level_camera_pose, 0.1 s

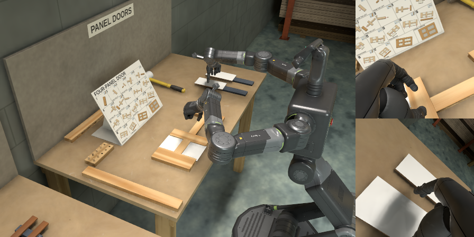R 222 1034 1970, 1 100 -1, 37 1 93, 96, tips 15 -13 123, 23 103 125, 6 106 126, -10 40 66, -21 40 59. L 92 966 1412, 12 96 26, 89 1 -46, 17, tips 15 -24 124, 15 -69 125, 6 -43 74, -10 -41 66, -22 -39 59. Base. Camera 1100, 1 57 82, 100 -1 0
R556759743501600499537501593096t500500500i500500500m500500500r500500500l500500500 L523741603512596526589501454017t500500500i500500500m500500500r500500500l500500500 B500500500

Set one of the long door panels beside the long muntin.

R556759745500600500541500591096i500503499 L523741603512596526589501454016
